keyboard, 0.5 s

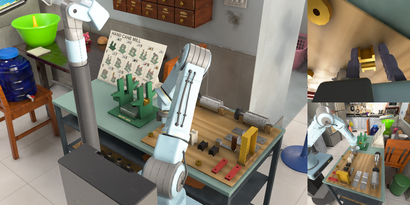R 32 933 1297, 0 100 0, 0 0 100, 34. Base. Camera 955, -1 52 86, 100 3 0

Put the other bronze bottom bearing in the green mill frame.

> a2 r25 s3 l4
